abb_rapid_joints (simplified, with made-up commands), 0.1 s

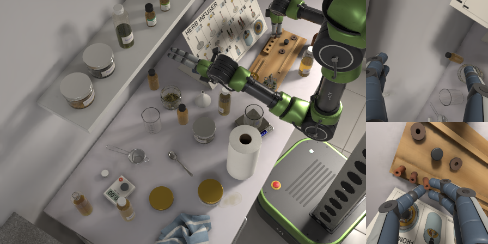R joints -12 8 76 -32 -65 -120, 534 -172 64, -8 1 -100, -76 64 7, 3, tips 0 -11 145, 12 12 146, -12 8 145. L joints 22 -10 122 21 -84 4, 550 334 305, 92 14 -36, -27 -43 -86, 126, tips 0 75 145, 12 -74 147, -12 -74 147. Torso joints 751. Base. Camera -200 951 1588, 39 -30 -87, -68 -74 -5
T_ROB_R: MoveAbsJ [-12.2,8.2,75.6,-32.2,-65.2,-119.6], v10, fine, tool0;
T_ROB_R: g_MoveTo 3.4;
T_ROB_R: Set_thumb [0.0,-10.6,145.0];
T_ROB_R: Set_index [11.5,11.6,146.4];
T_ROB_R: Set_middle [-11.5,8.4,145.5];
T_ROB_L: MoveAbsJ [21.9,-10.5,121.7,21.2,-83.8,3.5], v10, fine, tool0;
T_ROB_L: g_MoveTo 126.1;
T_ROB_L: Set_thumb [0.0,75.2,145.4];
T_ROB_L: Set_index [11.5,-74.1,146.5];
T_ROB_L: Set_middle [-11.5,-74.1,146.5];
Set_torso [751.1];
Set_base [0.0,0.0,0.0];

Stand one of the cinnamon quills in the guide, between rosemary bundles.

T_ROB_R: MoveAbsJ [-12.3,7.7,78.9,-31.6,-67.6,-121.2], v150, fine, tool0;
T_ROB_R: g_MoveTo 0.4;
T_ROB_R: Set_thumb [0.0,-9.0,144.5];
T_ROB_R: Set_index [11.5,8.6,145.5];
T_ROB_R: Set_middle [-11.5,8.6,145.4];
Set_base [0.0,-0.1,0.0];
